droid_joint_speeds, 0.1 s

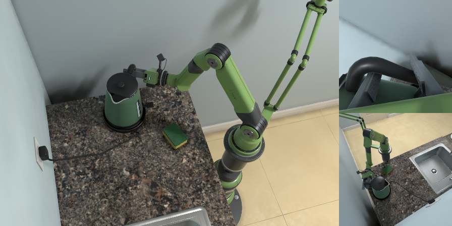R joints 5 36 126 137 79 28, 552 28 149, 97 24 -10, 10 -71 -69, 58. Camera 33 771 1377, 19 -47 -86, -87 -49 7

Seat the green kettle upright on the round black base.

[-0.01, 0.08, -0.01, -0.01, 0.09, -0.06, 0.50]
